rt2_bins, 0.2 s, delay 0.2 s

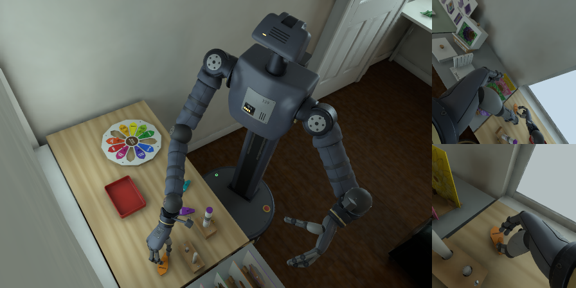R 672 7 44, 13 34 -93, 99 -13 9, 26, tips 15 27 124, 24 67 126, 6 67 125, -10 40 66, -21 39 59. L 520 349 447, 42 -79 -45, -73 -59 35, 96, tips 15 12 123, 21 -106 124, 4 -106 125, -13 -107 122, -28 -104 102. Base. Camera 992 291 1317, -56 -28 -78, -57 81 12

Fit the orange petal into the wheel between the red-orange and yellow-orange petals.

0 128 128 124 129 128 128 187 128 128 128 128 128 128 128 128 128 128 128 128 128 128 128 128 128 128 128 128 128 0 128 128 128 128 128 128 128 128 128 128 128 128 128 128 128 128 128 128
